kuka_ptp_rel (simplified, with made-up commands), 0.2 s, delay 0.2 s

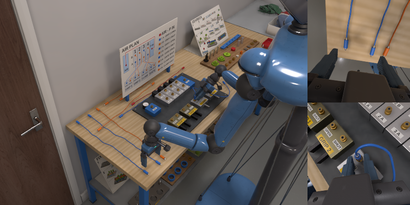R joints 4 -2 105 35 -85 -61, 492 -114 70, 31 55 -78, 87 -49 0, 24. L joints 38 8 106 0 -114 -38, 385 458 85, 0 0 -100, 0 -100 0, 94. Torso joints 755. Base. Camera -212 1165 1279, 48 -58 -66, -76 -65 2

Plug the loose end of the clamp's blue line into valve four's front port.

R: PTP_REL {A1 1.69, A2 1.23, A3 7.20, A4 -0.47, A5 -8.19, A6 0.14}
L: PTP_REL {A1 -0.03, A2 0.08, A3 -0.15, A4 -0.01, A5 0.04, A6 0.03}
